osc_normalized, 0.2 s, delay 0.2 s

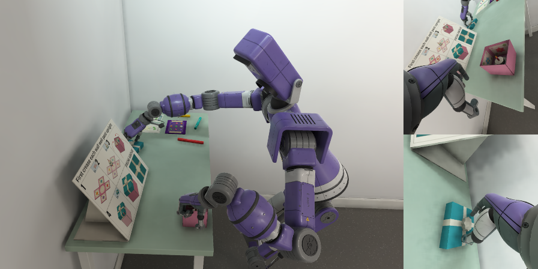R 743 -267 866, 33 -31 -89, 69 73 0, 37, tips 15 11 125, 15 83 126, 7 44 74, -10 40 66. L 419 331 940, 15 14 -98, -68 73 0, 37, tips 15 -11 112, 15 -82 113, 6 -44 74, -10 -40 66. Base. Camera 418 1001 1653, -3 -87 -50, -100 1 5

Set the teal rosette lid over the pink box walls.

[0.000, 0.000, 0.000, 0.000, 0.000, 0.000, 0.28, -0.001, 0.012, 0.000, -0.001, -0.013, 0.000, 0.000, 0.000, 0.000, 0.000, 0.000, 0.000, 0.000, 0.000, 0.000, 0.000, 0.000, 0.000, 0.23, 0.000, 0.000, 0.000, 0.000, 0.000, 0.000, 0.000, 0.000, 0.000, 0.000, 0.000, 0.000, 0.000, 0.000, 0.000]
